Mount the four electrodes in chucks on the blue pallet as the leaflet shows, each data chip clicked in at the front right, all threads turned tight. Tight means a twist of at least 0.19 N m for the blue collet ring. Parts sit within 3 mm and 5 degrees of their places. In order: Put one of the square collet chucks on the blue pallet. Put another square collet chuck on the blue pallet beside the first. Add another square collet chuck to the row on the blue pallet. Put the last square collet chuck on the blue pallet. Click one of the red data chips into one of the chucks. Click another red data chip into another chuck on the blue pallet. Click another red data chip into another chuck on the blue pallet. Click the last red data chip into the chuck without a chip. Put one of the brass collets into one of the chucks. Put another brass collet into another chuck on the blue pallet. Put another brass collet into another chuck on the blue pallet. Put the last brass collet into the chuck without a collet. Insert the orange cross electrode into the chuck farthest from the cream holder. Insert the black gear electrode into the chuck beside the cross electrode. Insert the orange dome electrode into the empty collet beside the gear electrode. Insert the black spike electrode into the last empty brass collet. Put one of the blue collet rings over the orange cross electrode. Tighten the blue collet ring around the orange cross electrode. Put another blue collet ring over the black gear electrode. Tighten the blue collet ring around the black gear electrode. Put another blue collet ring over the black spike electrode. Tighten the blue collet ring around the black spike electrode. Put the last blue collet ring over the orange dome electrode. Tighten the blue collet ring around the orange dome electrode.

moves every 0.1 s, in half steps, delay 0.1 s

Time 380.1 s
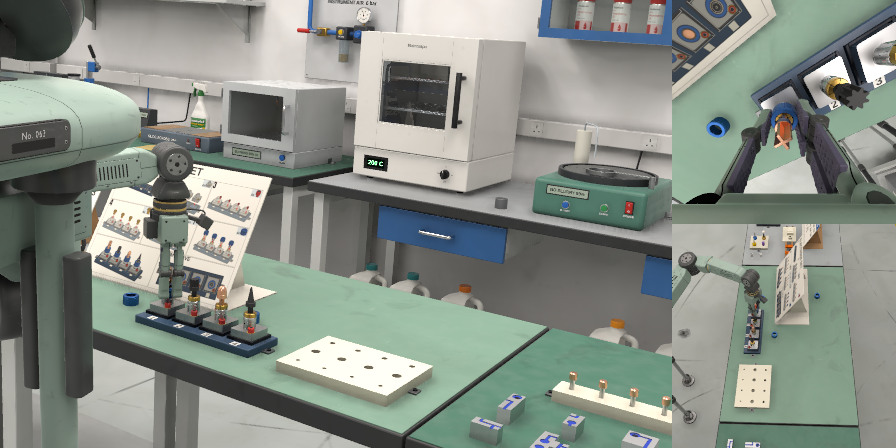C513 R428629655500600500523501403030e354580605

R502500498500614500500
R502500498500612500500
R502500498498606500500
R502500498498598500500e500490498
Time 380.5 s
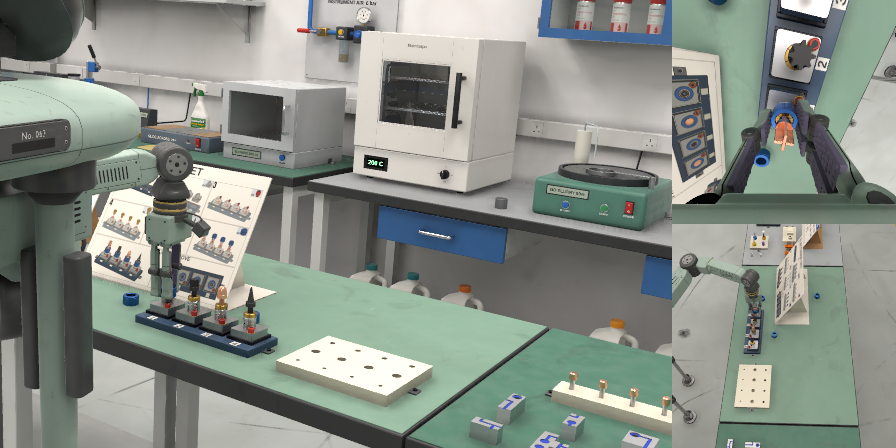C513 R428629655500600500444500417030e354583606

R502500498500580500500
R502500498500562500500
R500500498500538500500
R500500500500516500500
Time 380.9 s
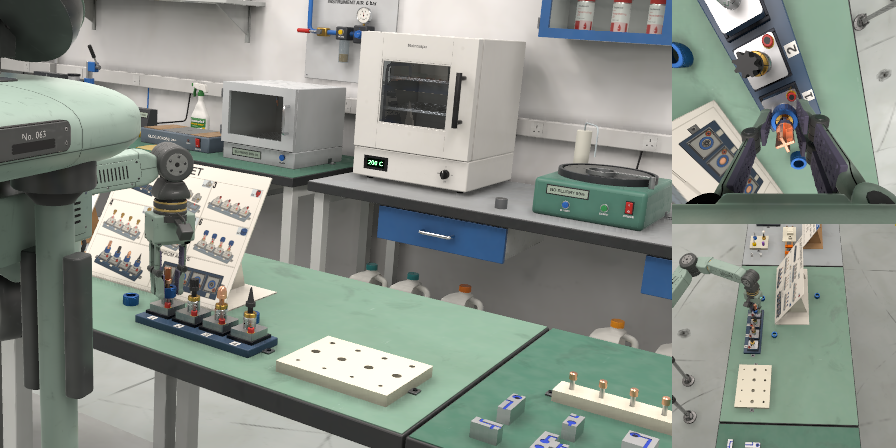C513 R428629655500600500414500449030e354582605

hold
hold
R500500500500502500516
hold
hold
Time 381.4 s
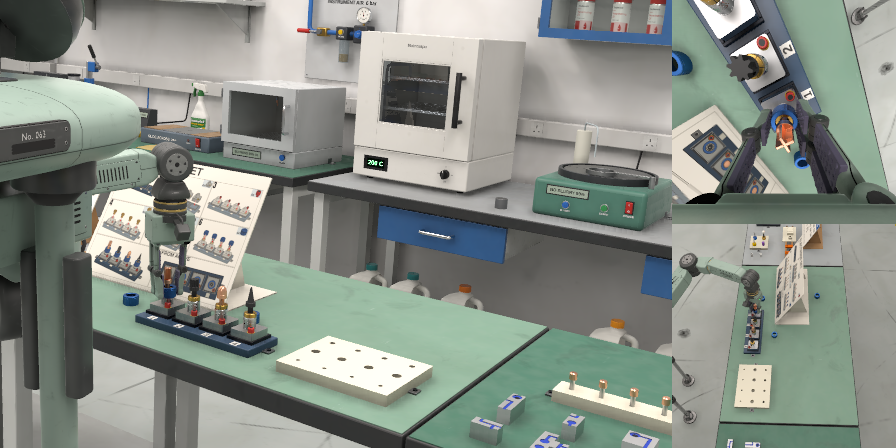C513 R428629655500600500412500452030e354582605

hold
hold
hold
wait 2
R500480500
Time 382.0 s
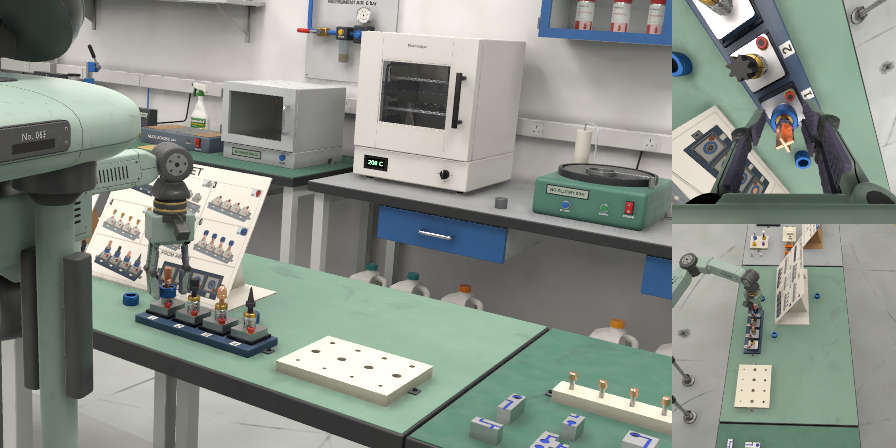C513 R428629655500600500412500452046e354582605

R500456500e504468497
R500434500e509438491
R500424502500496500500e510432487
R491430509500480500500
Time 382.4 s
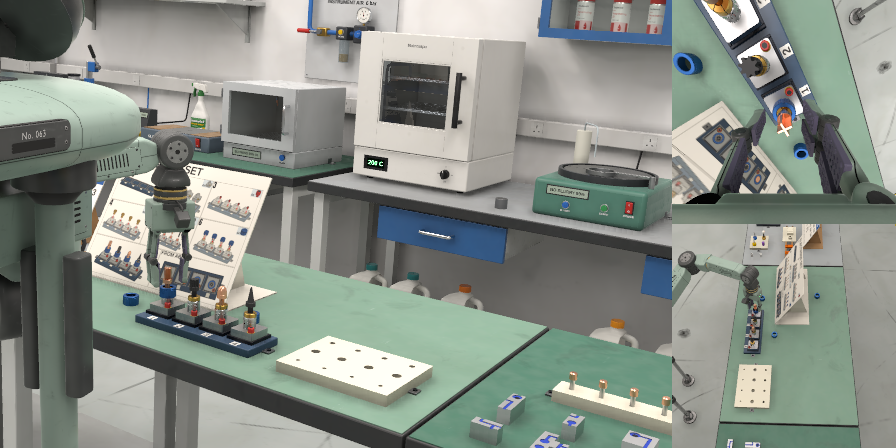C513 R428619655500600501412500452046e355572604

R482446516500460500500
R470468528500434500500
R463486536500414500500
R461508539500408500500
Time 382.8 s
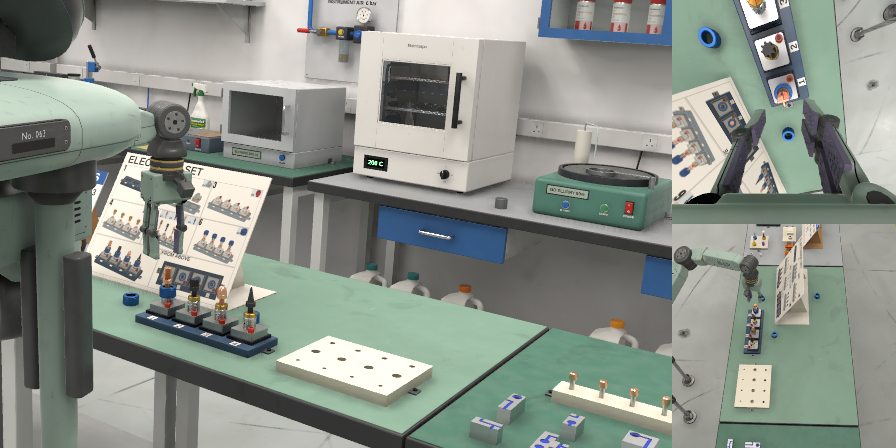C513 R425609658500600501429500430046e356567602

R463528536500414500500
R461550537500412500500e490524503
R459564539500408500500
R459570539500408500500
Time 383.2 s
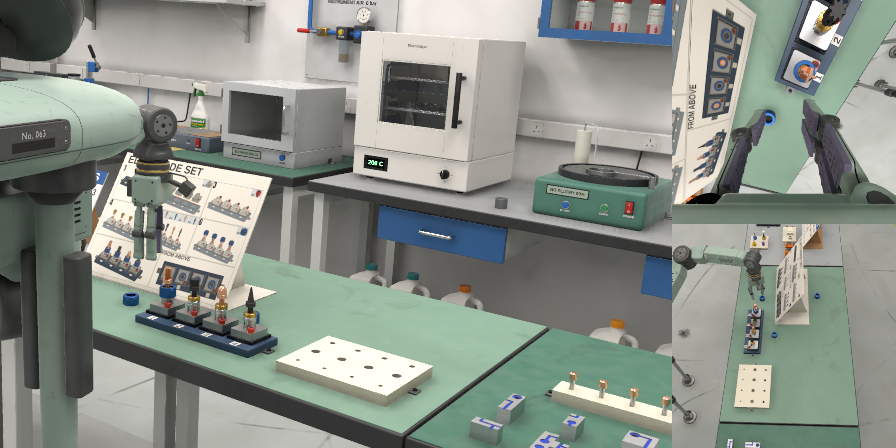C513 R416614667500600500488500401046e355567602

R461566537502410500500
R466556532502420500500
R470548526502432500500
R482536518502458500500
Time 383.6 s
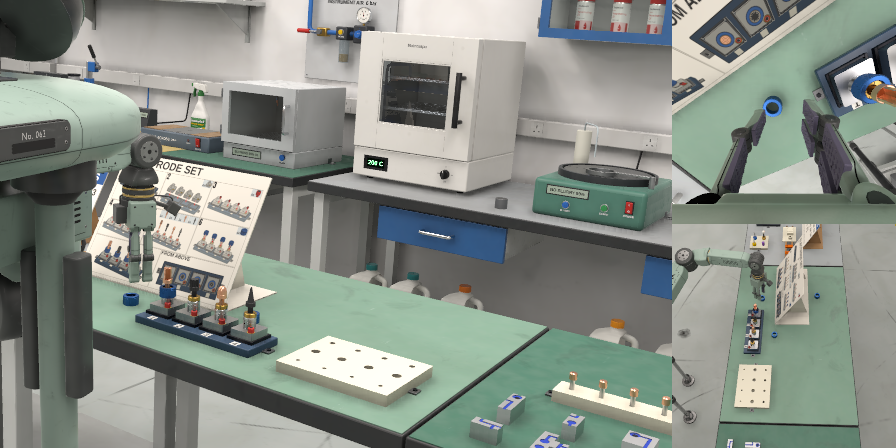C513 R408628674500600500551500414046e354572603

R491528509500478500500
R498516504500492500500
hold
hold
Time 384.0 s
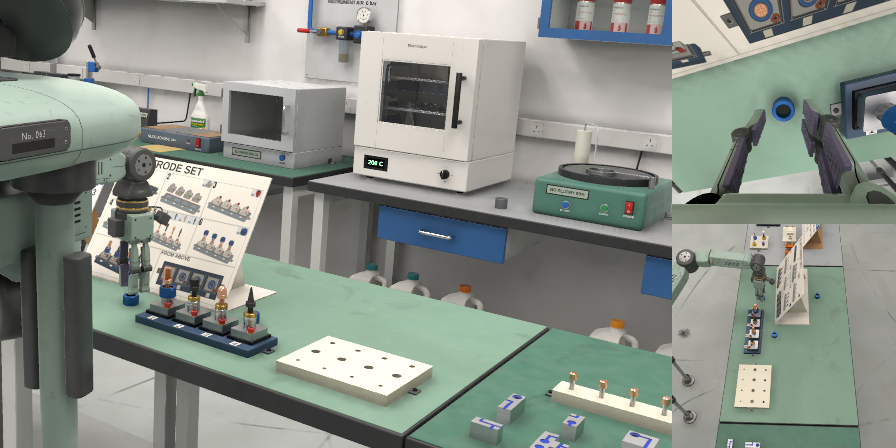C513 R405635677500600500568500427046e353575603

hold
R500508500
R500518500
R500526498
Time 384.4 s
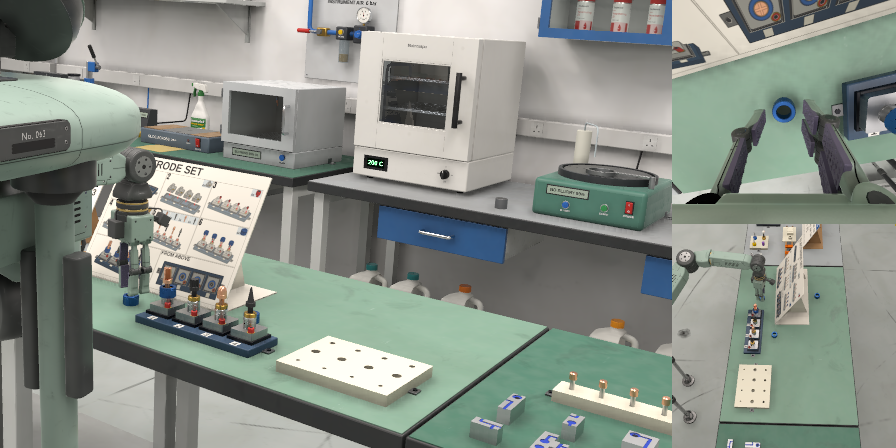C513 R405636677500600500568500427046e353575603

R500526498
R500522500
R500514502
hold
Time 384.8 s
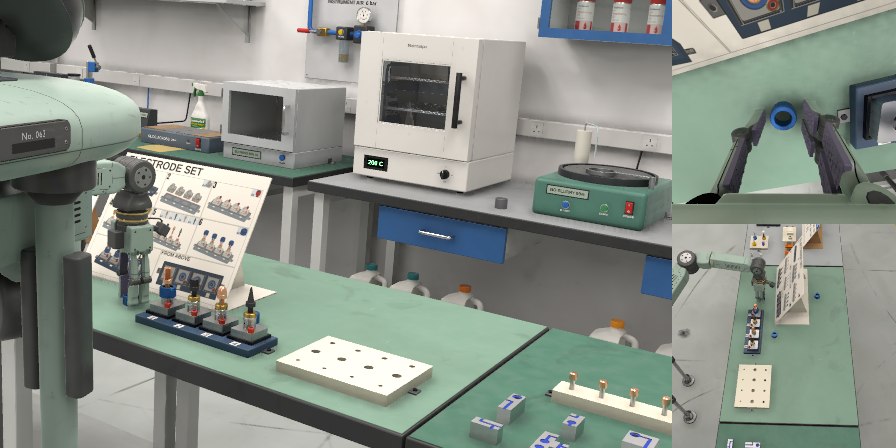C513 R405641677500600500568500427046e353578604

R500502500
R500500500500498500475
hold
hold
hold
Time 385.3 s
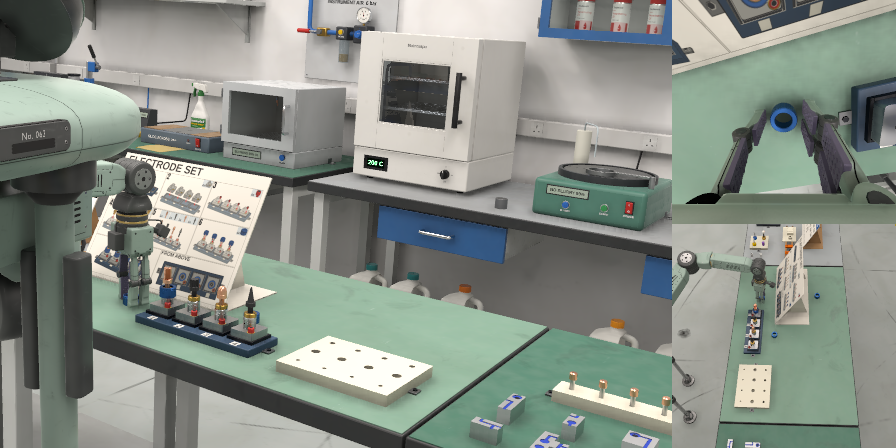C513 R405641677500600500569500427042e353578604

hold
hold
hold
hold
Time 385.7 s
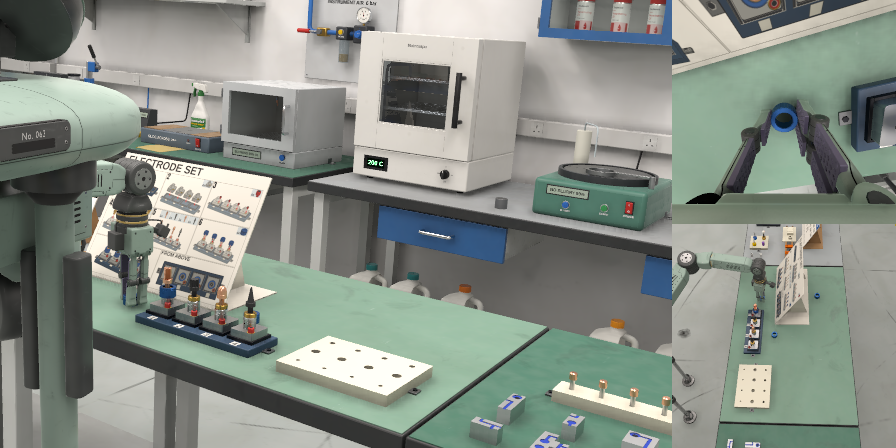C513 R405641677500600500569500427030e353578604

hold
hold
R500478500
R502456496500496500500
R516436486500472500500
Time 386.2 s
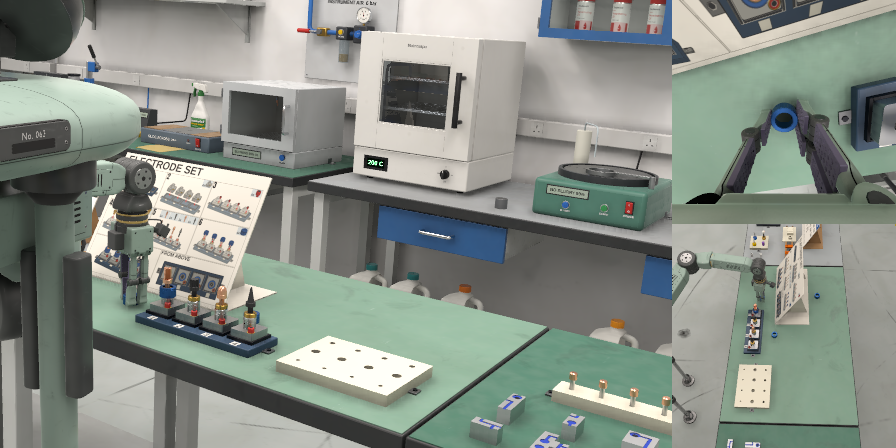C513 R405640677500600500569500427030e353577604

R532430474500444500500
R543422465500426500500
R548418460500416500500
R548426460498416500500e517460494
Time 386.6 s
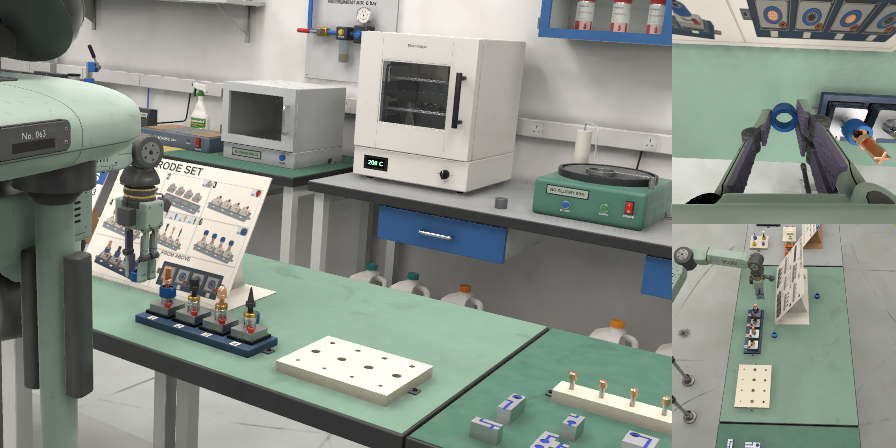C513 R412622671500600501593500463030e355564601

R545438462498420500500e514476498
R547462462498414500500e512488502
R552478456498402500500e512492504
R557488453500398500500e511504509
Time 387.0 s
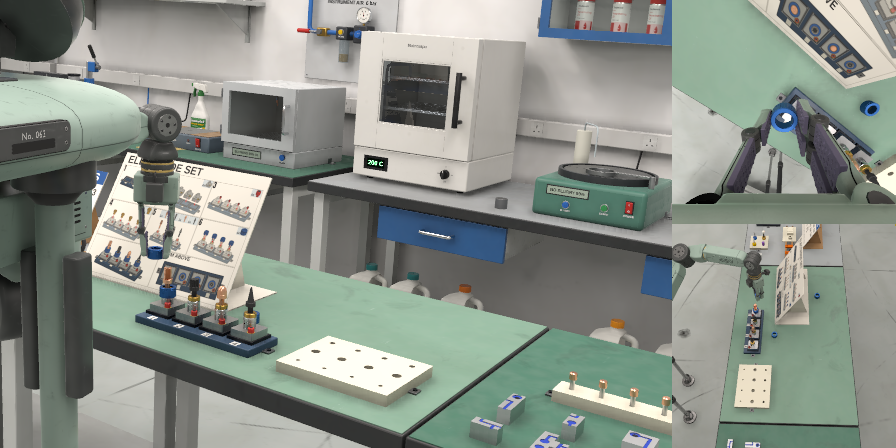C513 R421611664500600500599500517030e357561600

R557490453500400500500e513496506
R557494453498398500500e515500510
R557498453498396498500e517494508
R550512458500408500500e515498508
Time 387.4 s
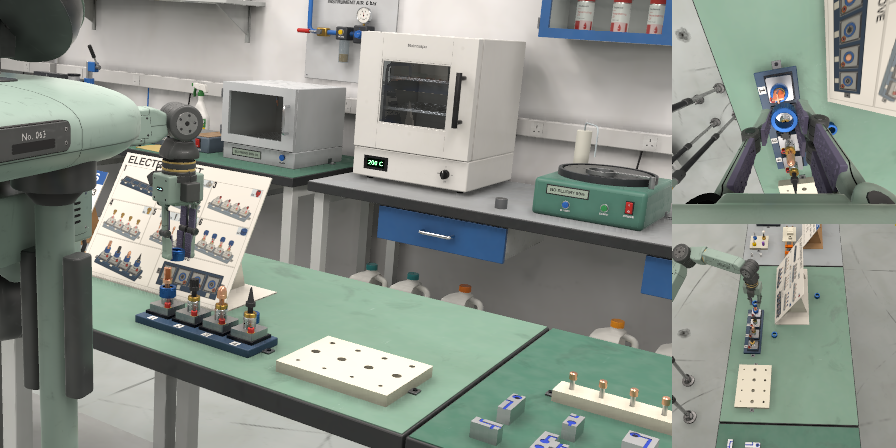C513 R435609652500600500553500585030e361560602

R541522463500422500500e513512512
R527528477498452500500e504520513
R509526493498482498500
R502516498
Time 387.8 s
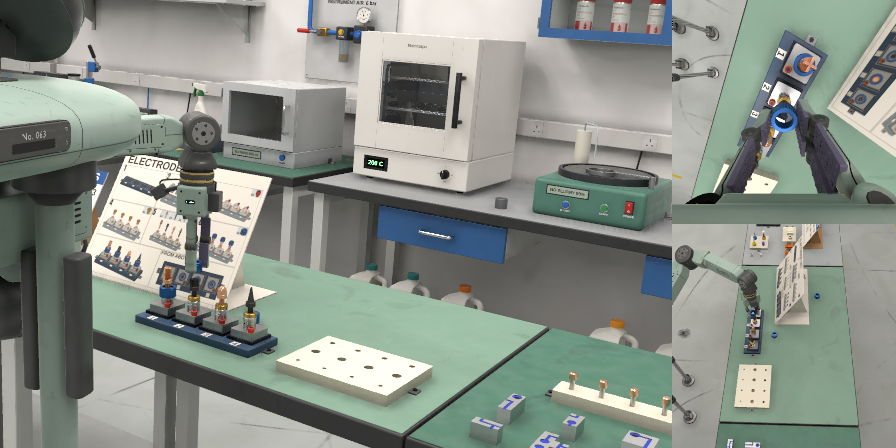C513 R442613646500600500510500599030e363562604

R500506500500498500500
hold
hold
hold
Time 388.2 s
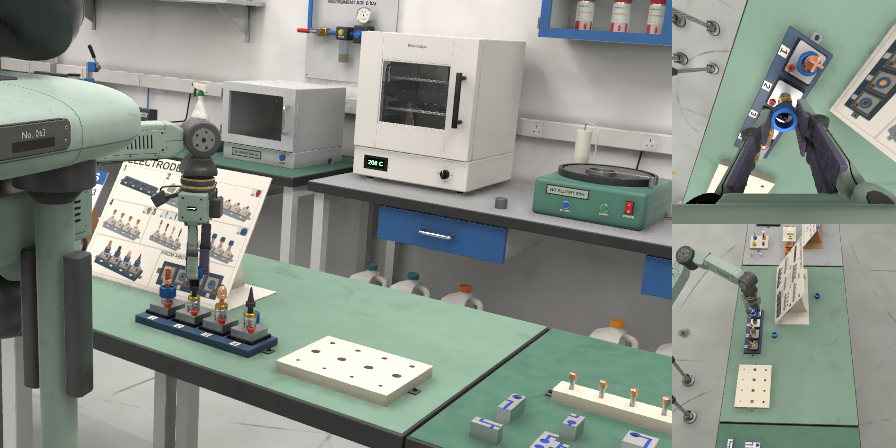C513 R442615646500600500508500600030e362562604

R500502500
R500506502
R500508502
R500510500
R500512500
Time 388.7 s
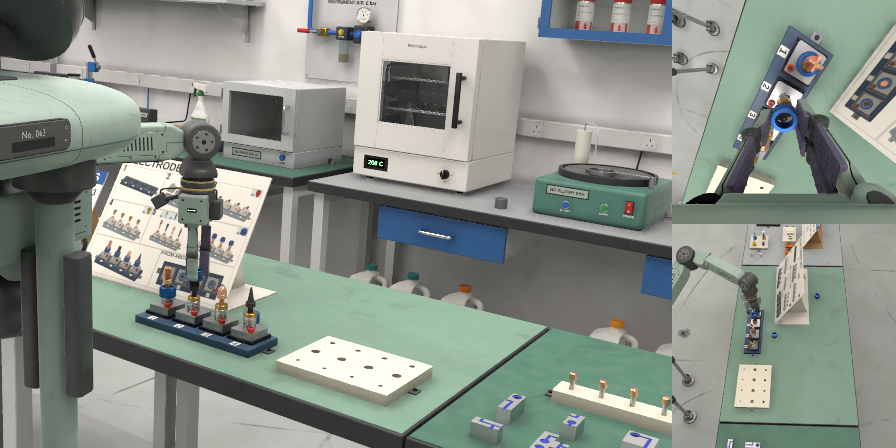C513 R442617646500600499508501600030e362563605

R500512500
R500510500
R500510500
R500512500
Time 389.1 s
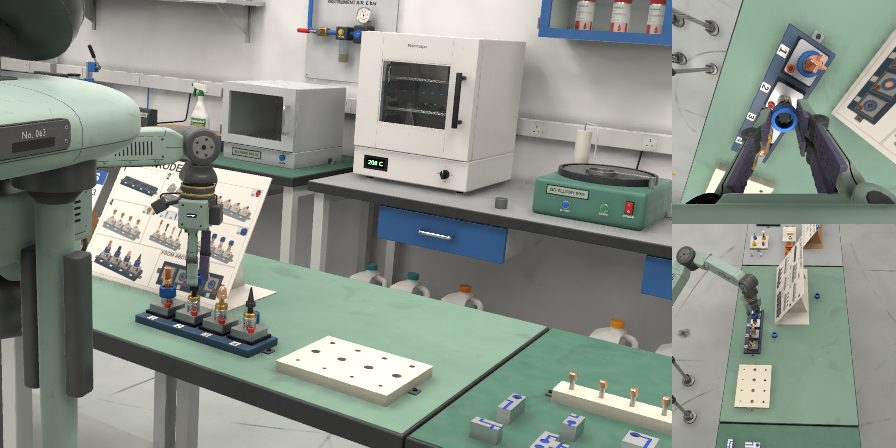C513 R442619646500600500508500600030e362564605

R500512500
R500510500
R500510500
R500512500
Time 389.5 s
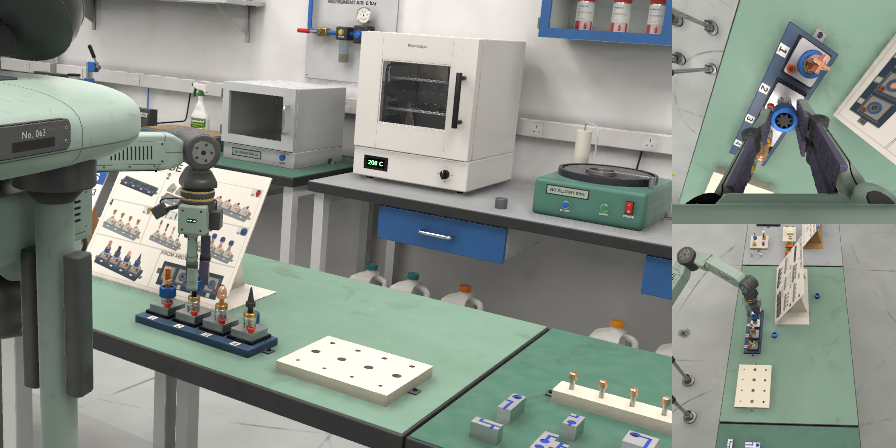C513 R442621646500600500508500600030e362565605

R500512500
R500510500
R500510500
R500510500
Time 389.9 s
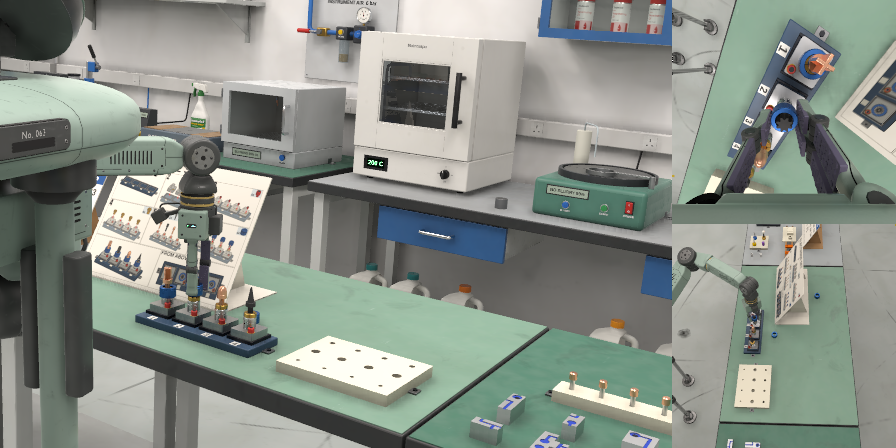C513 R442624646500600500508500600030e362566605

R500512500
R500512500
R500510500
R500510498
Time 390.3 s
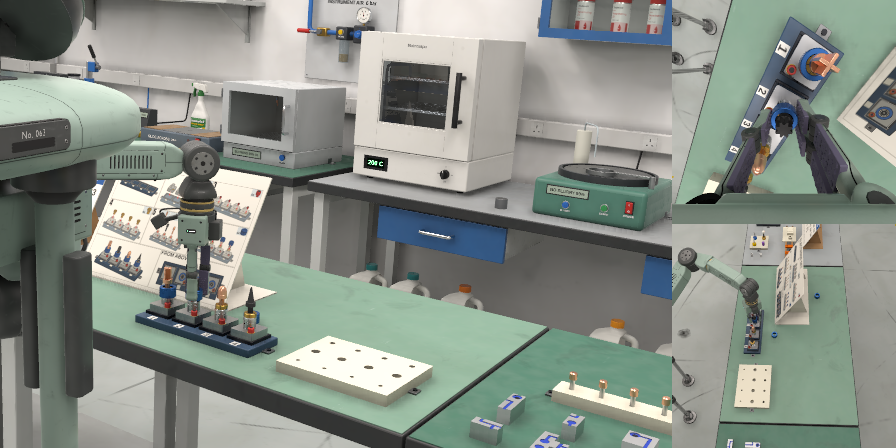C513 R442626646500600500508500600030e361567606

R500510498
hold
R500504500
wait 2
R500504500500546500500
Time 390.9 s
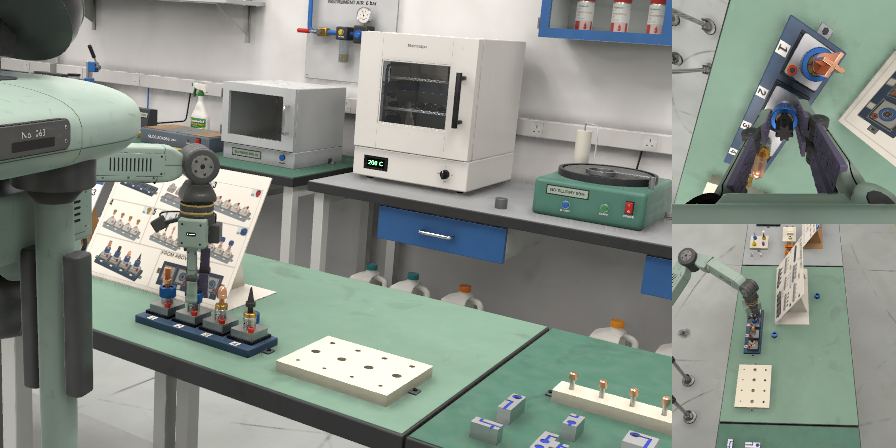C513 R442627646500600500508500600030e361567606

R500504500500592500500
R500504500500612500500e497536510
R500504500500614500500
R500504500500616500500
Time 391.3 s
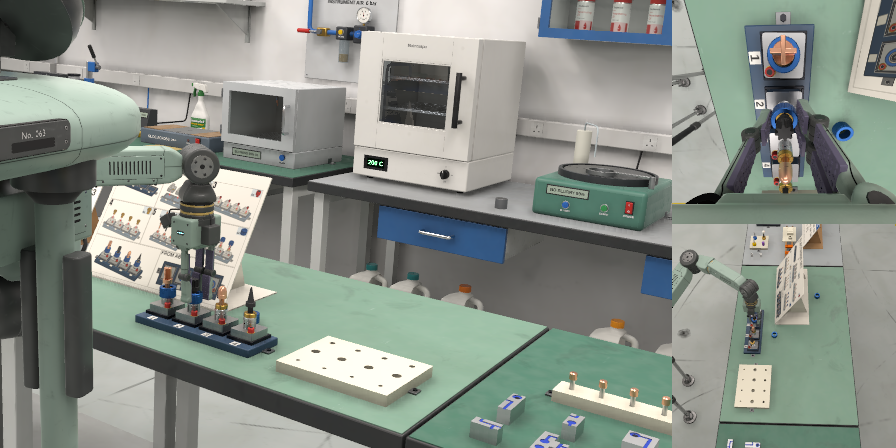C513 R442627646500600500574500568030e361573607

R500504500500612500500
R500504500500616500500
R500504500500614500500
R500504500500612500500
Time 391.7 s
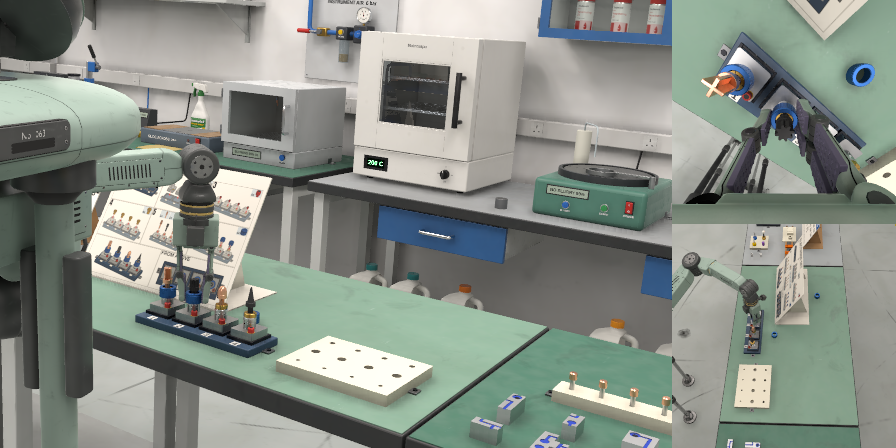C513 R442627646500600500600500491030e361577609

R500504500500614500500
R500504500500614500500e501528506
R500504500500616500500e501520504
R500504500500612500500e500492498
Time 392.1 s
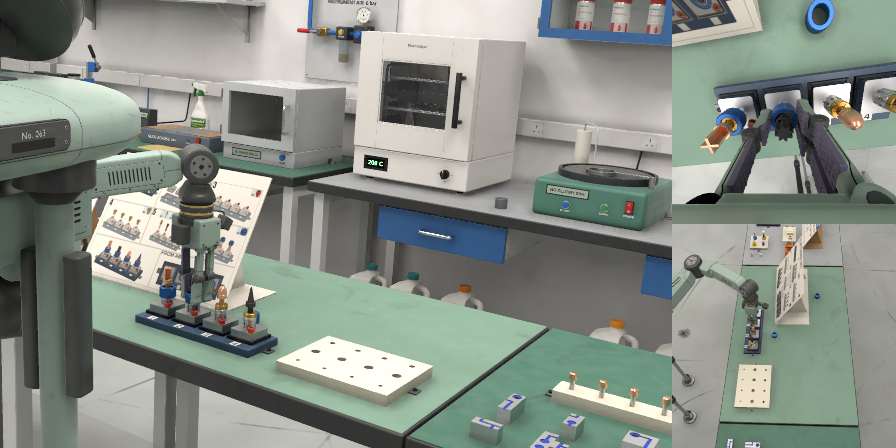C513 R442627646500600500569500428030e361581609

R500504500500616500500
R500504500500614500500
R500504500500612500500
R500504500500612500500e502506502
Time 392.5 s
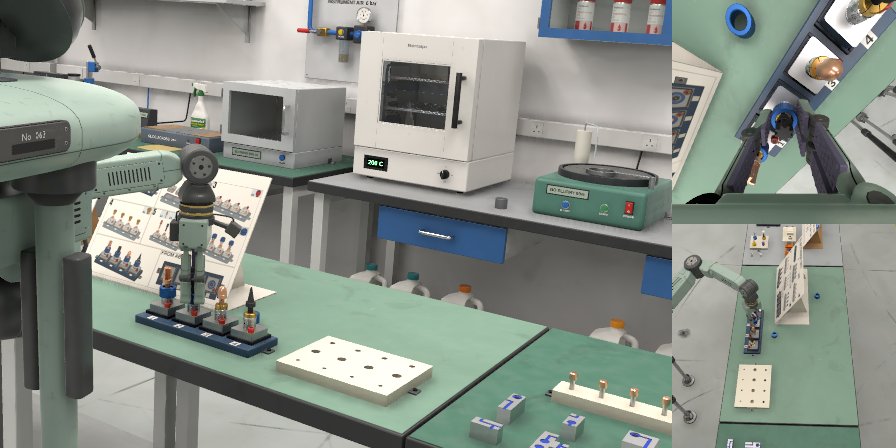C513 R442628646500600500482500402030e361582609

R500504500500612500500e500486498
R500504500500612500500
R500504500500612500500
R500504500500612500500
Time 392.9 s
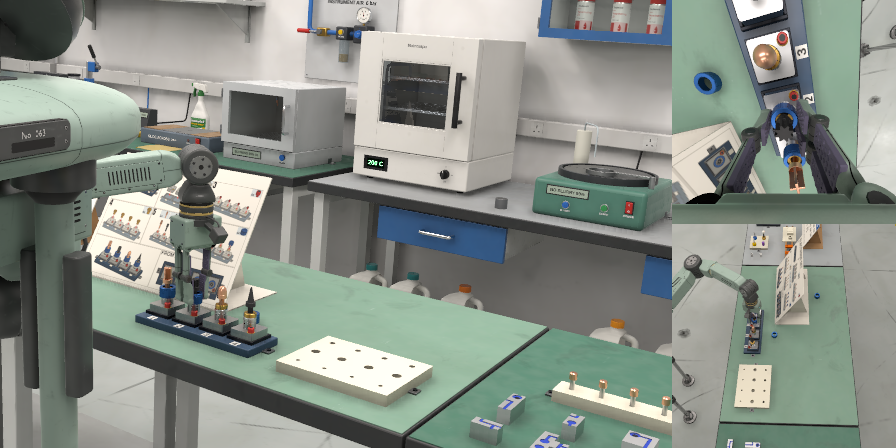C513 R442628646500600500415500447030e361582609

R500504500500614500500e502498500
R500504500500616500500e499484496
R500504500500608500500
R500504500500568500500
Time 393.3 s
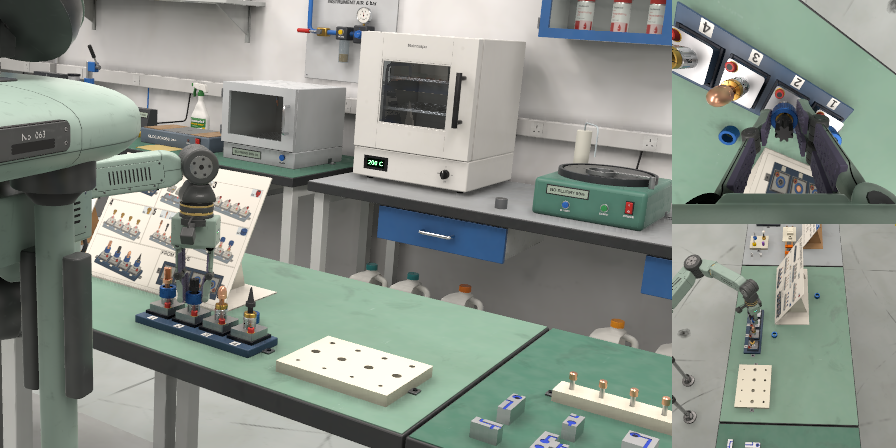C513 R442628646500600500403500525030e361581609

R500504500500526500500
hold
hold
R500500500
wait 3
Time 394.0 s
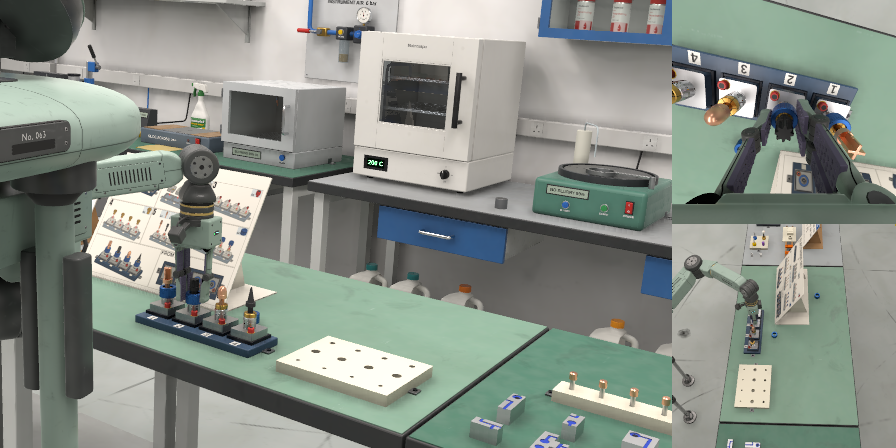C513 R442628646500600500407500536030e361581609

R500500500500500500510
R500500500500500500508
hold
hold
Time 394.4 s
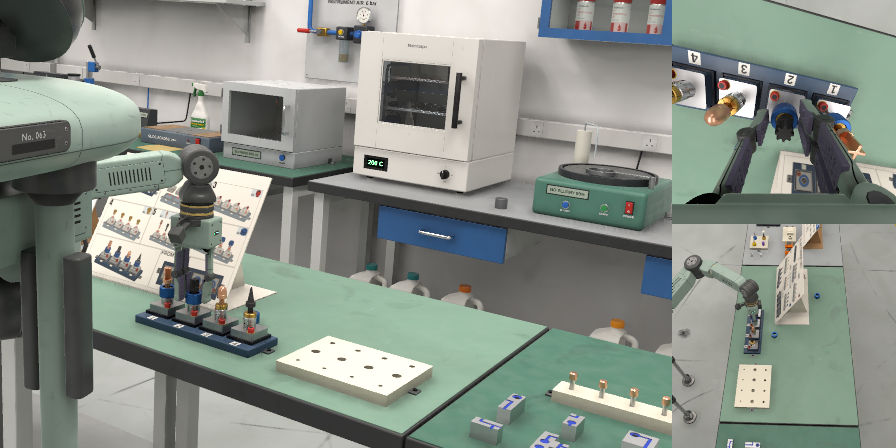C513 R442628646500600500407500536038e361581609

R500500500500482500500
R500502500500440500500
R500502500500404500500
R500502500500392500500
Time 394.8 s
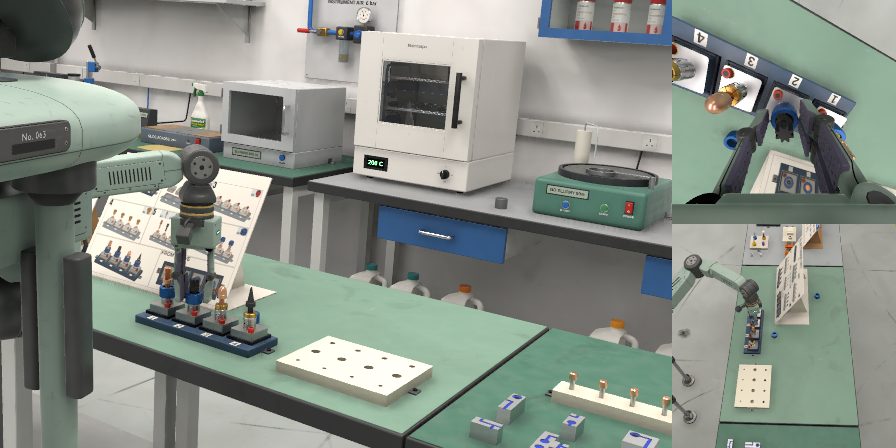C513 R442628646500600500400500508038e361581609

R498500500500388500500
R500498500500386500500
R500500500500388500500
R500500500500386500500
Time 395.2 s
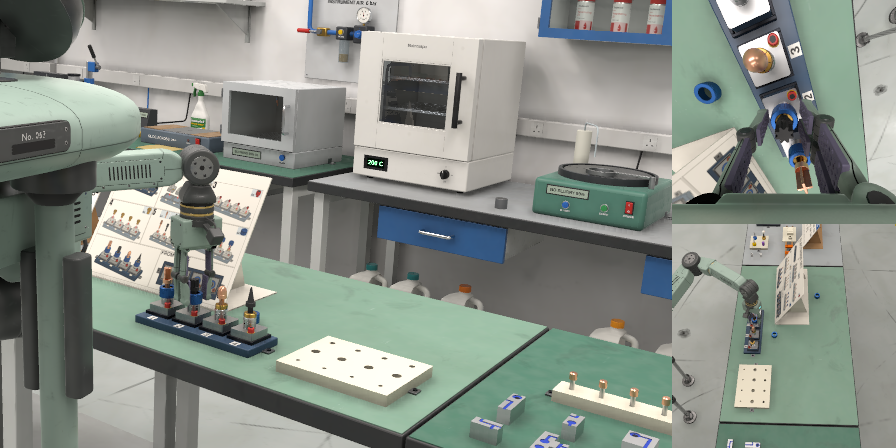C513 R442628646500600500434500425038e361575608

R498500502500386500500
R498500502500386500500
R500500500500388500500
R500500500500390500500
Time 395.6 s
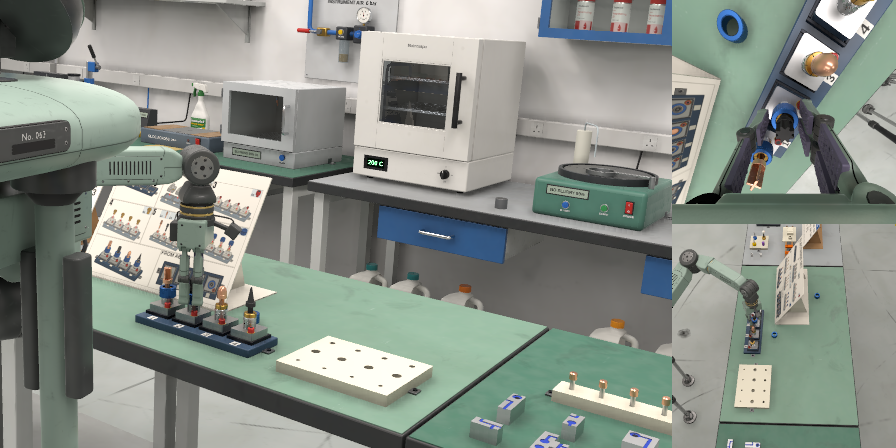C513 R442628646500600500512500401038e361569606

R500500500500388500500
R500500500500386500500e500496498
R500500498500386500500e498504500
R500500498500388500500e498496498
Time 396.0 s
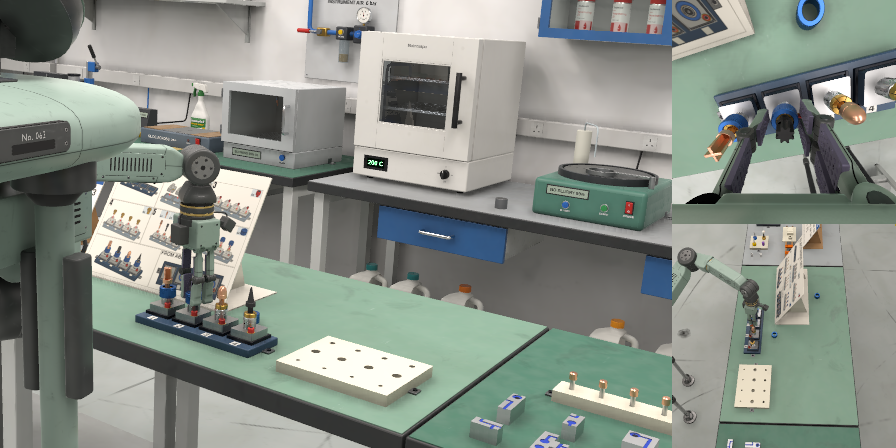C513 R442628646500600500575500434038e362566605

R500498500500388500500e498504502
R500500500500386500500
R500502500500386500500e499492496
R500500500500388500500e498504500
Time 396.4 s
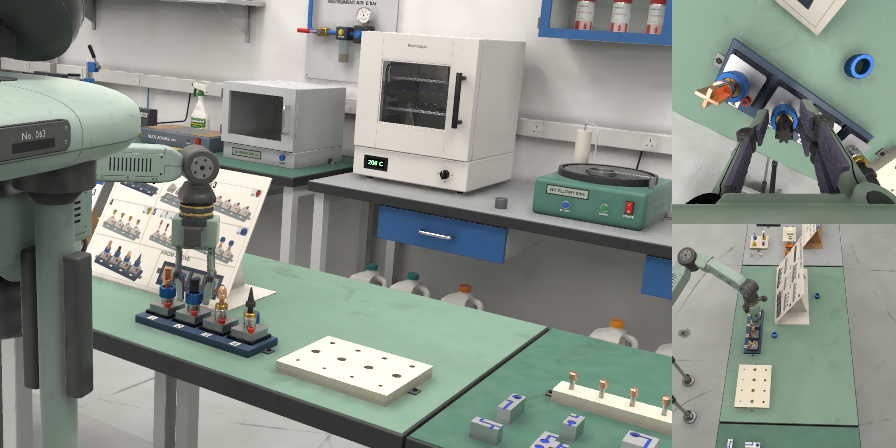C513 R442628646500600500599500512038e361566605

R500498500500388500500
R500500500500388500500e500500500
R500500500500388500500e501508504
R500502500500388500500
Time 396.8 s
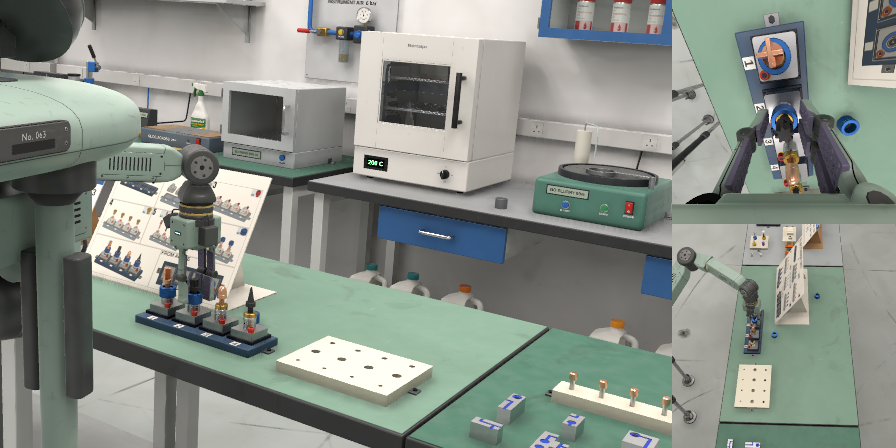C513 R442628646500600500558500581038e361566605

R500500500500406500500
R500498498500448500500
hold
hold
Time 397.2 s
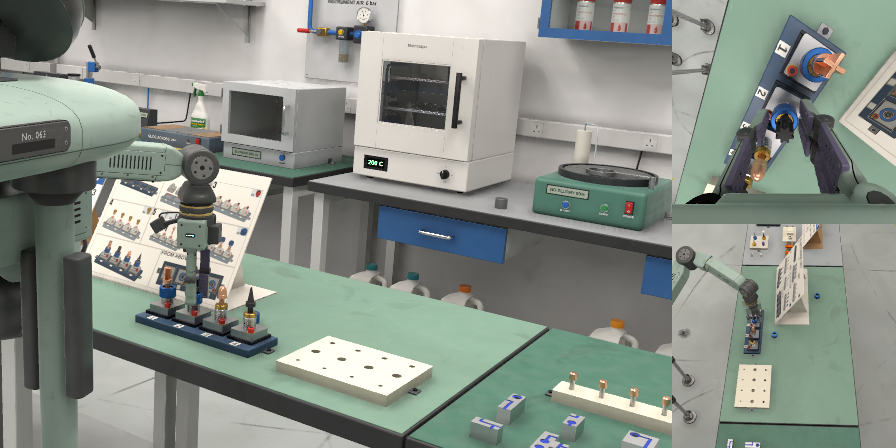C513 R442628646500600500508500600038e362563604

R500500500500500500483
hold
hold
hold
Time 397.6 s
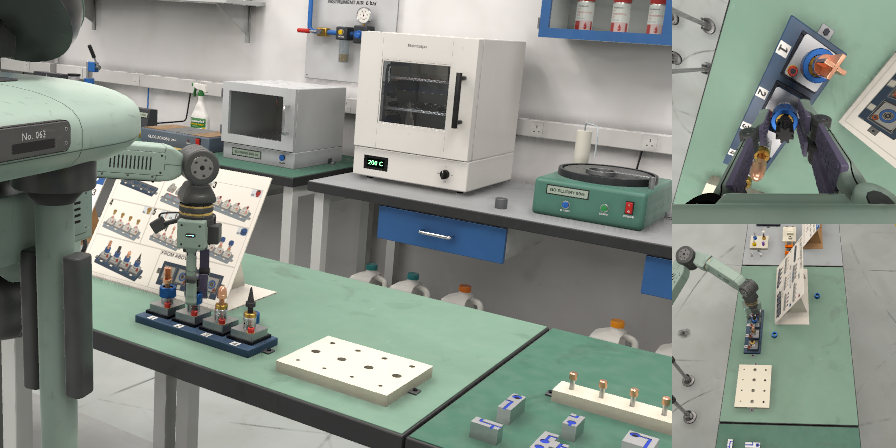C513 R442628646500600500508500600031e362563604

hold
hold
R500500500500518500500
R500500500500560500500
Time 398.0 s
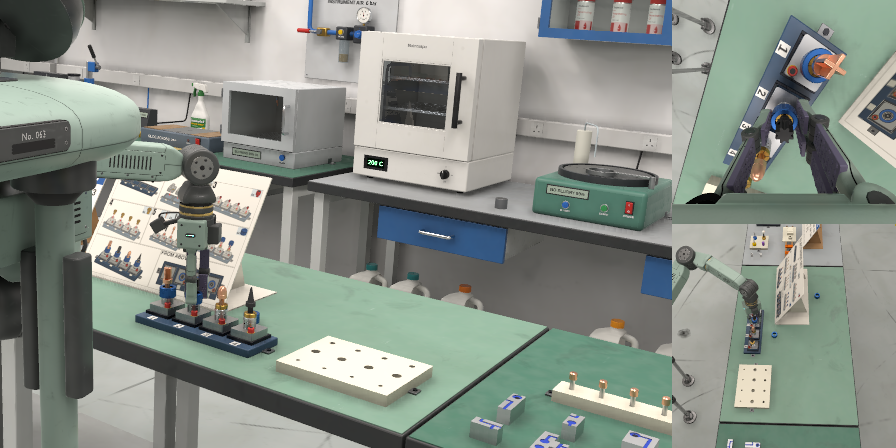C513 R442628646500600500509500600030e362563604

R500500500500598500500e496534512
R500500500500610500500
R500500500500612500500
R500500500500612500500
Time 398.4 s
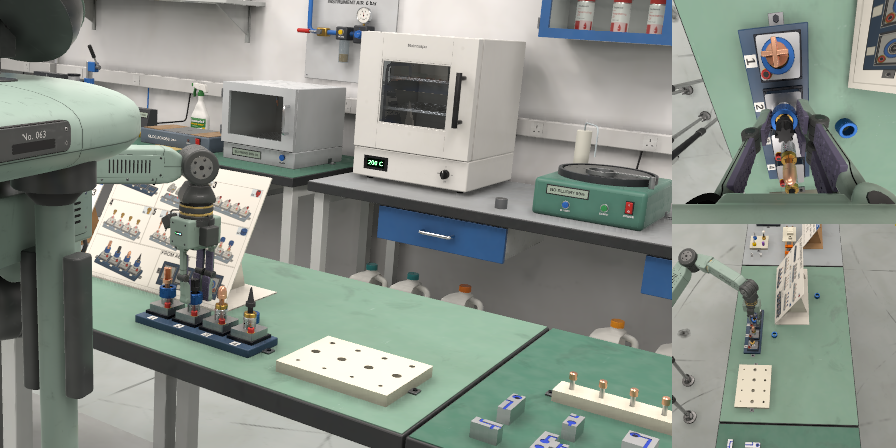C513 R442628646500600500578500563030e361570606

R500500500500612500500
R500500500500612500500
R500500500500612500500
R500500500500612500500
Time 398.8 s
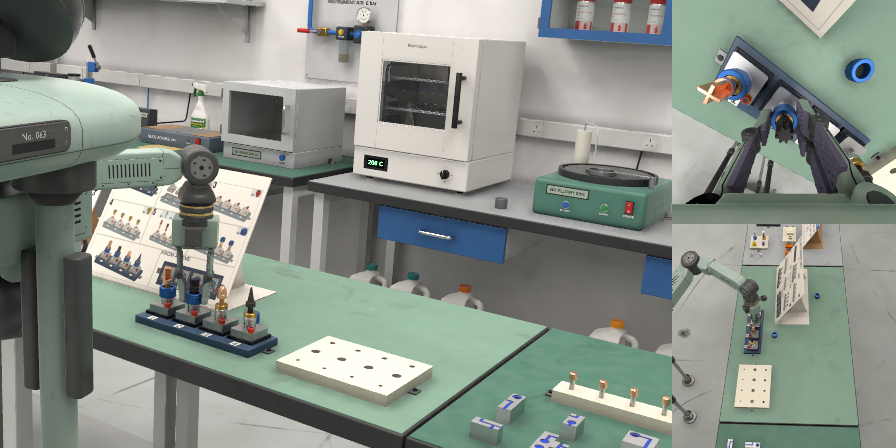C513 R442628646500600500600500495030e360574607

R500500500500612500500
R500500500500614500500e499528506
R500500500500612500500
R500500500500612500500
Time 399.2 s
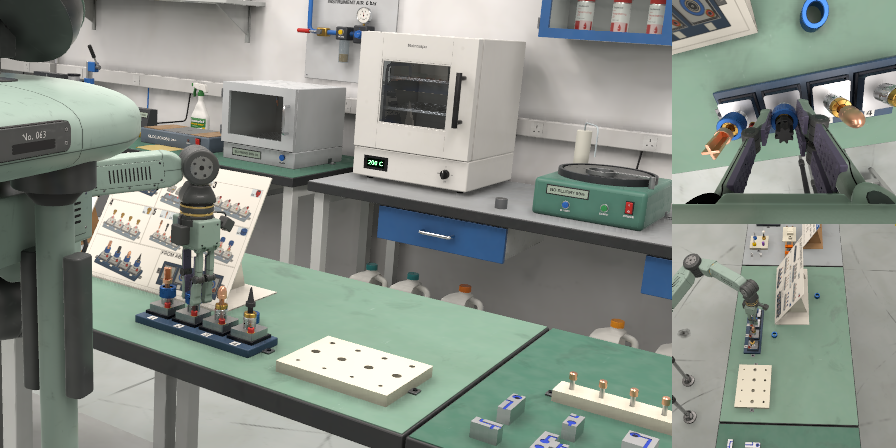C513 R442628646500600500555500417030e361580609

R500500500500614500500
R500500500500612500500e498492498
R500500500500614500500
R500500500502612500500
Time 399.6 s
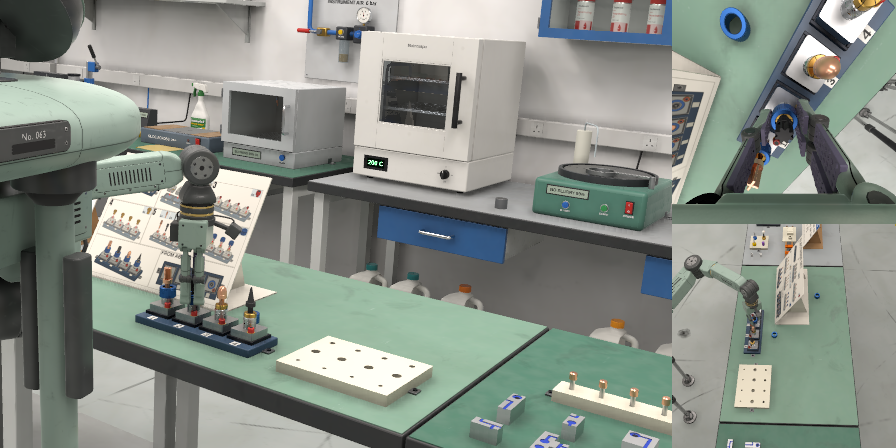C513 R442628646500600500485500401030e361581609

R500500500500610500500
R500500500500612500500
R500500500500612500500e497486496
R500500500500614500500e499480496
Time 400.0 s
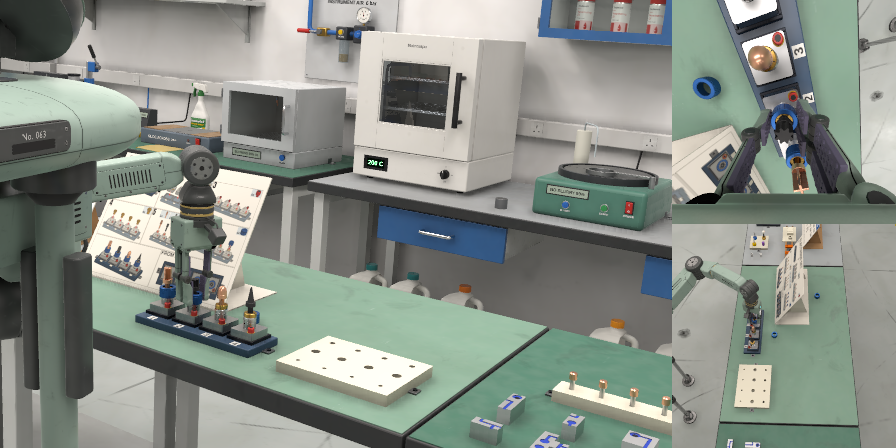C513 R442628646500600500418500443030e361583610

R500500500500614500500
R500500500500614500500
R500500500500594500500
R500500500500554500500
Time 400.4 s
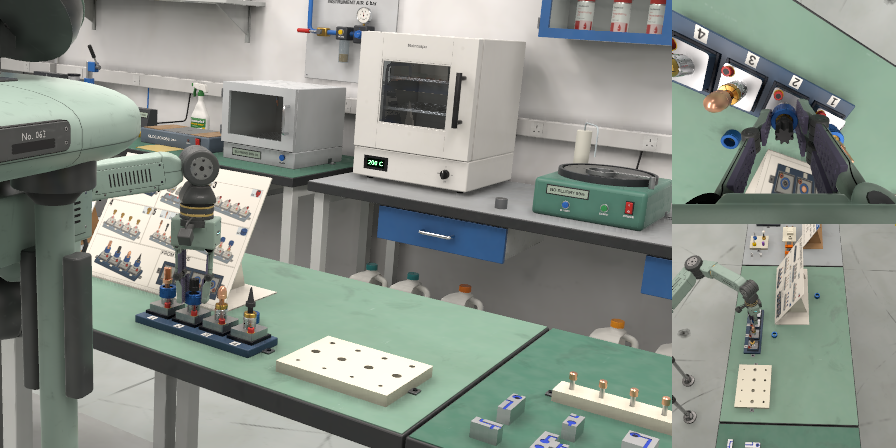C513 R442628646500600500404500529030e361583610

hold
hold
R502500500500500500510
R500500500500500500508
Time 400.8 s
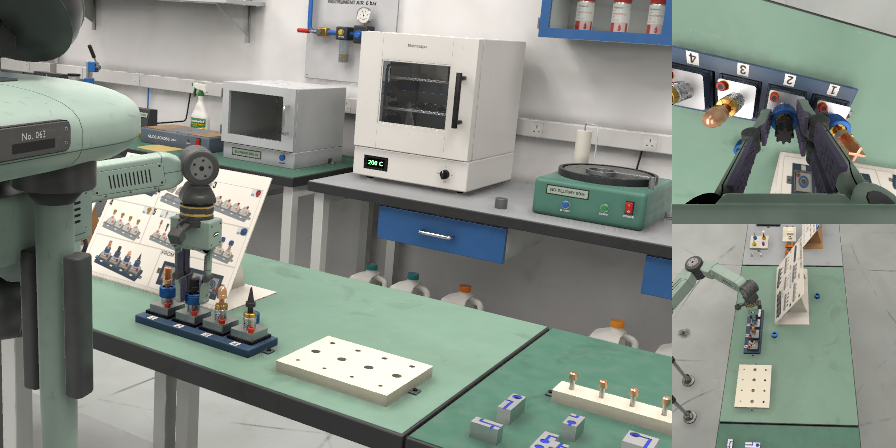C513 R442628646500600500407500536030e361583610

hold
hold
R500500500500498500500
R502500500500462500500
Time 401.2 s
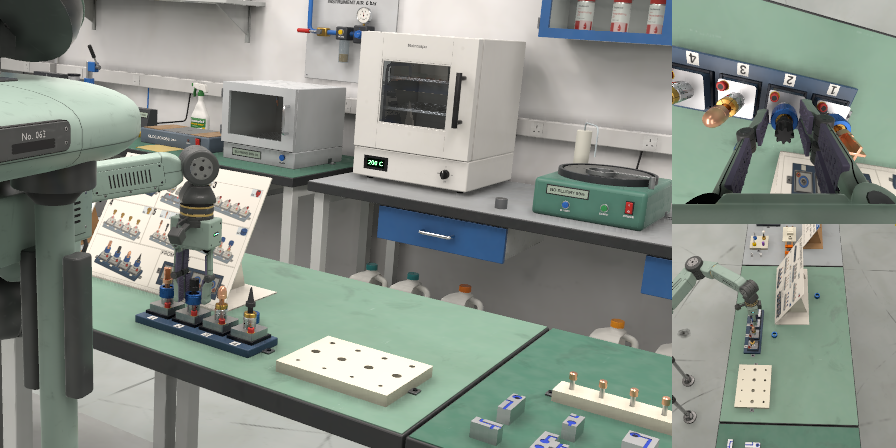C513 R442628646500600500407500536038e361583610

R500500500500418500500
R500500500500394500500
R500500500500390500500
R500500502500386500500
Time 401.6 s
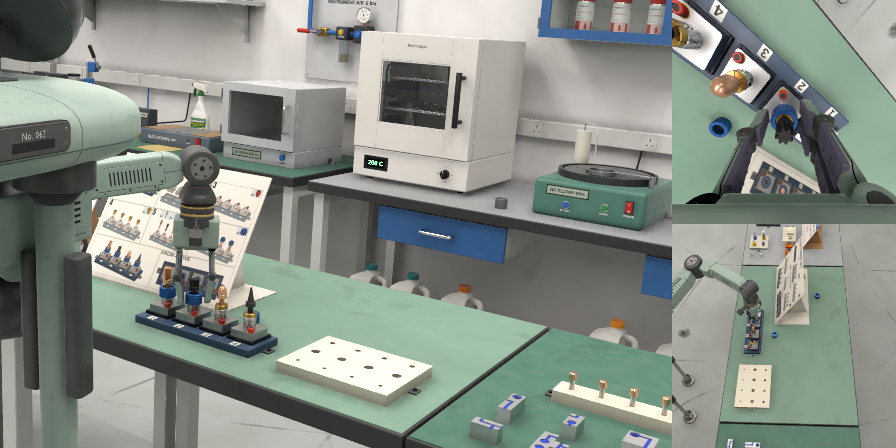C513 R442628646500600500402500478038e361581609

R500500502500386500500
R498500500500386500500
R500500500502388500500
R500500500500388500500
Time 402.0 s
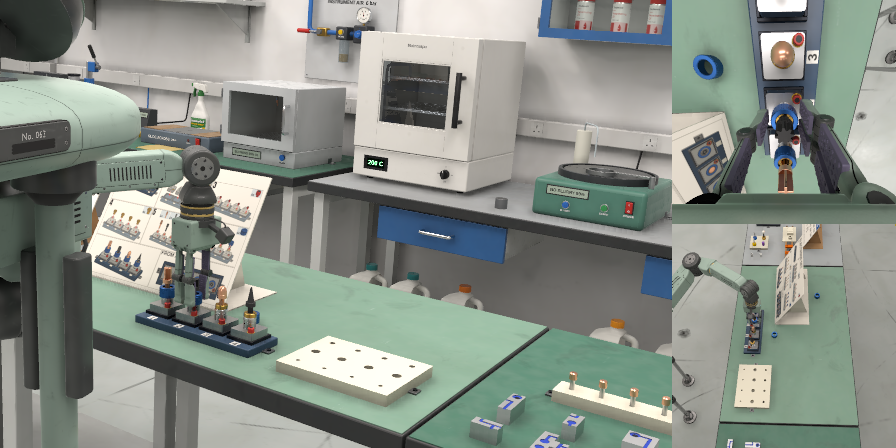C513 R442628646499600500452500412038e361577608

R500500500500388498500
R498500500500388500500
R500498500500390500500
R500500500500386500500
